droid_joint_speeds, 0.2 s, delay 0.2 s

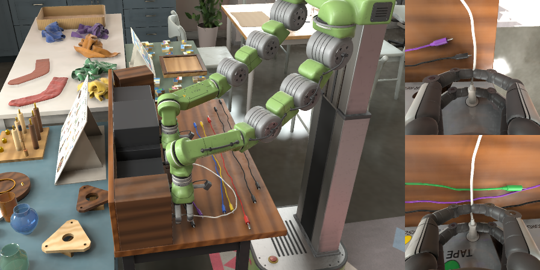R joints -28 54 -3 35 152 103 85, 601 96 31, -1 7 -100, 0 100 7, 0, tips 18 -7 130, 18 5 130, -18 12 129, -18 -12 129. L joints 23 41 11 45 139 120 23, 602 427 58, -1 0 -100, 5 100 0, 0, tips 19 7 130, 18 -5 130, -18 -12 129, -18 12 129. Torso joints 721. Base. Camera 735 1472 1022, -15 -84 -53, -98 18 1

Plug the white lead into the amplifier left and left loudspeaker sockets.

[-0.02, -0.28, 0.15, 0.29, -0.10, 0.20, -0.06, 1.00, 0.000, -0.095, 0.045, 0.000, 0.135, 0.070, 0.000, 0.105, 0.060, 0.000, -0.100, 0.060, 0.03, -0.22, 0.12, 0.18, -0.07, 0.12, -0.10, 1.00, 0.000, 0.095, 0.050, 0.000, -0.135, 0.075, 0.000, -0.105, 0.065, 0.000, 0.110, 0.068, 0.000, 0.001, 0.000, 0.00]
